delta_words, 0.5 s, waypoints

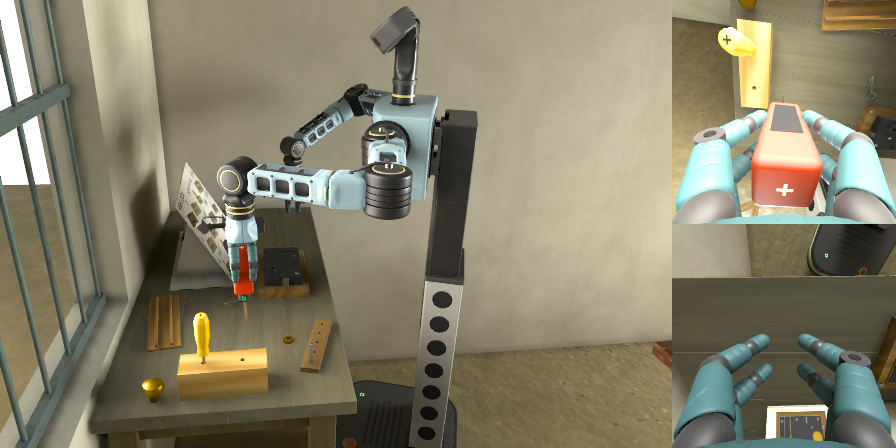R -139 729 1802, -1 100 1, 13 1 -99, 28, tips 19 -22 131, 19 22 131, -19 22 131, -19 -22 131. L -191 575 1044, -1 100 2, -25 -2 97, 33, tips 19 25 130, 19 -24 130, -19 -26 130, -19 23 130. Base. Camera 830, 1 40 92, 100 -2 0

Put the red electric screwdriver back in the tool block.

R right 0 open 1t500499500i500500500m500500500r500500500 L right 1 down 11 near 73 tipnear 1 close 15t499461480i503552458m502554454r503448458
